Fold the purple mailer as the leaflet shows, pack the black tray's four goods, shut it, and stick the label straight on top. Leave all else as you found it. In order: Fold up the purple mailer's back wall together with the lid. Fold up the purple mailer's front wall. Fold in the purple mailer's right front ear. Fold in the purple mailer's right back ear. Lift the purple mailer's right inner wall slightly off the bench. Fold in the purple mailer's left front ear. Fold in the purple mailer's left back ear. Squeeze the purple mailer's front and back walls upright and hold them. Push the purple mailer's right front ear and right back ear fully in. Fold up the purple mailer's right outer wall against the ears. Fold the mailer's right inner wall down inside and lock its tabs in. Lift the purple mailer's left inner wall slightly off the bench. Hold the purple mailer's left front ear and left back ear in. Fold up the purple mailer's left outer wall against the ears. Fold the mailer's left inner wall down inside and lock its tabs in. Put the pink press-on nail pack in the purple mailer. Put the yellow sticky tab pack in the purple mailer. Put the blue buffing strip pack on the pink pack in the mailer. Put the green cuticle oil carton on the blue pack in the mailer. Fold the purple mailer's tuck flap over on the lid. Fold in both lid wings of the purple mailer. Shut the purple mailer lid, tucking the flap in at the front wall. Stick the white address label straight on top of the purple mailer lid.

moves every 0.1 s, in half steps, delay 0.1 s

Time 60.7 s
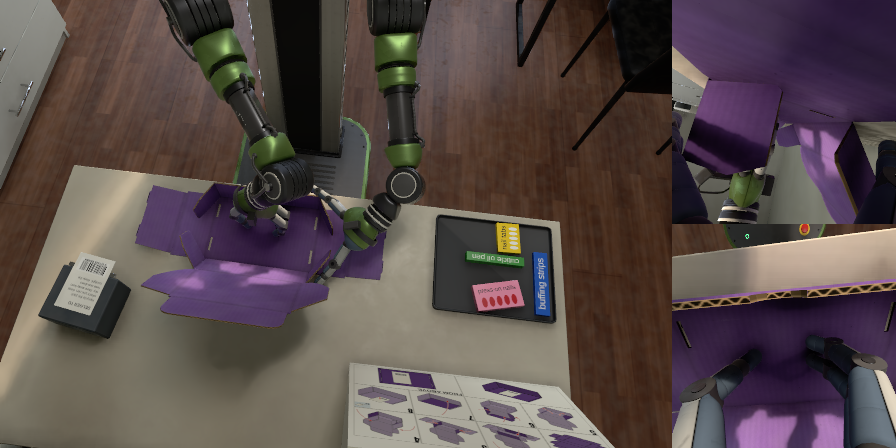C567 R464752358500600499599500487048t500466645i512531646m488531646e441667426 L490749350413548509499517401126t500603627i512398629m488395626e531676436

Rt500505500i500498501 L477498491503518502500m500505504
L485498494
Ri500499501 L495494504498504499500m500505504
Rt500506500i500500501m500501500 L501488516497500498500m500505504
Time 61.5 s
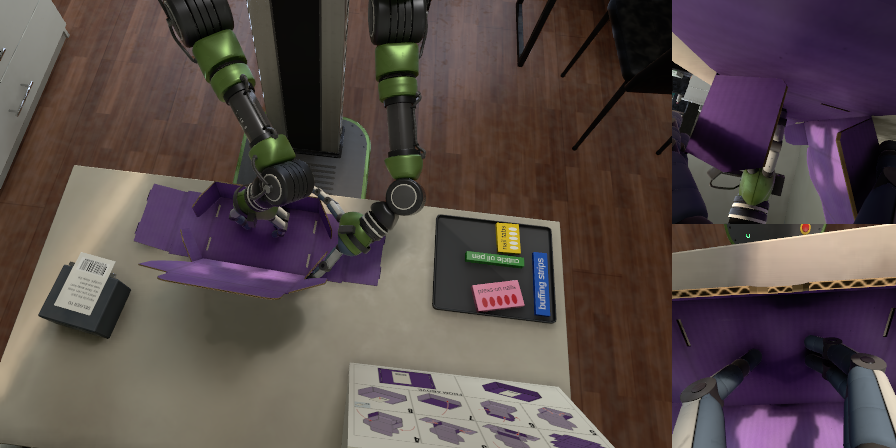C567 R464752358500600499599500487046t500467646i512531646m488531646e441667427 L489746352414548515491514401126t500604626i512398629m488400630e531676437

hold
Lm500499500
Lt500498502m500499499
Rt500506500 Lm500499499
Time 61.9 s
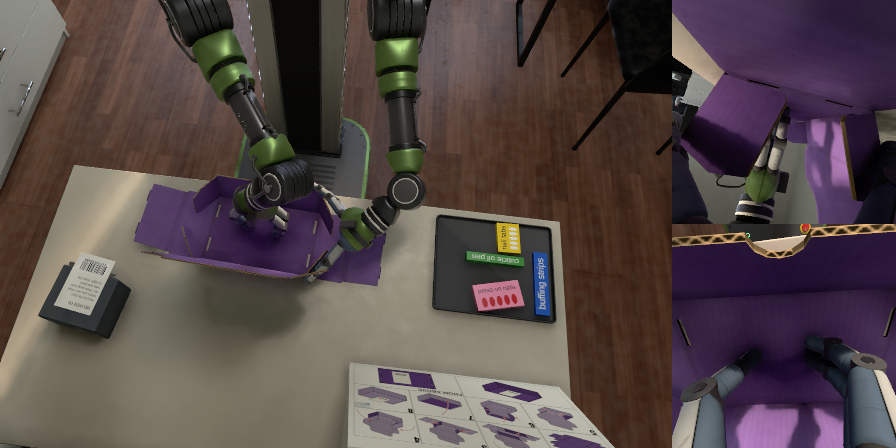C567 R464752358500600499599500487046t500467646i512531646m488531647e441667427 L489746352414548514491514401126t500604626i512398629m488399630e531676438

Rm500502501 Lm500499499
Ri500502502 Lt500497502
Ri500502501m500503500
hold
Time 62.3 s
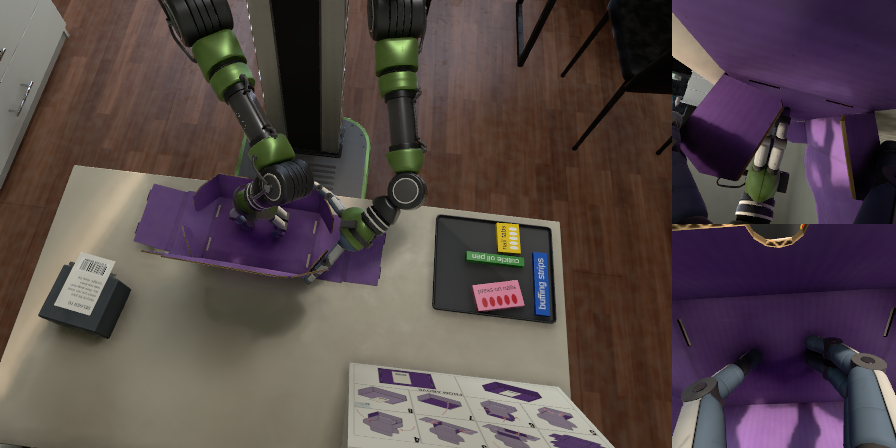C567 R464752358500600499599500487046t500467646i512531647m488531647e441667427 L489746352414548514492514401126t500603627i512398629m488398629e531676438

hold
hold
Rt500505499
Rm500502501 Lt500486511i500505505m500505505
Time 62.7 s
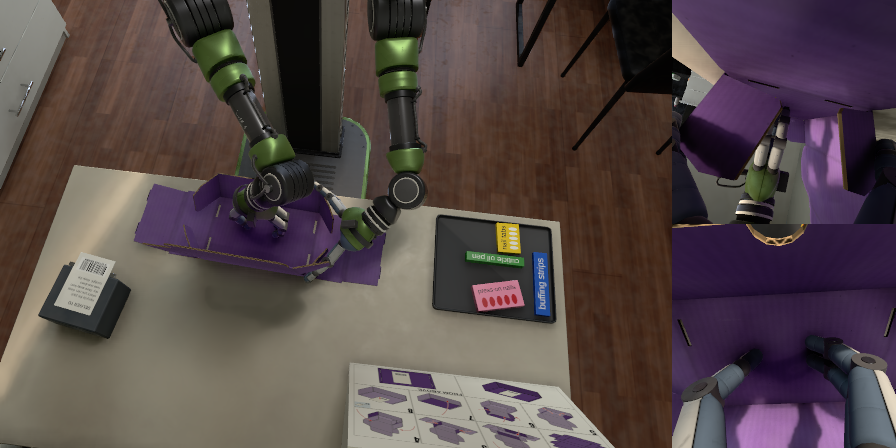C567 R464752358499600499599501487047t500468646i512531646m488532646e441667426 L490746352413548514492513401126t500601628i512398629m488398629e531676438

Lt500485511i500513510m500513510
Rm500502501 Lt500480514i500515511m500517512
Ri500503502 Lt500474514i500517511m500517511
Rm500502501 Lt500474513i500518510m500518511
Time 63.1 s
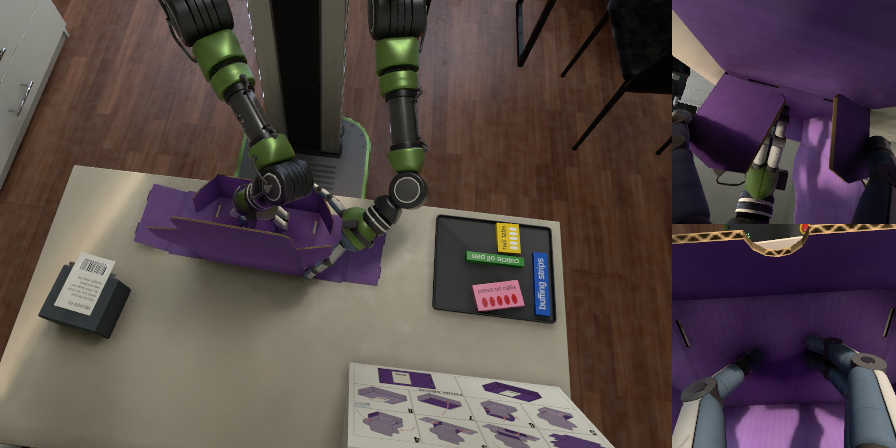C567 R464753358500600499599500487045t500469645i512530646m488532646e441667427 L490745352413548513493514401126t500591636i512410638m488407636e531676438

Rt500503500i500504502 Lt500473512i500518509m500518510
Lt500473511i500515507m500519509
Ri500505502 Lt500473511i500509505m500518508
Li500503502
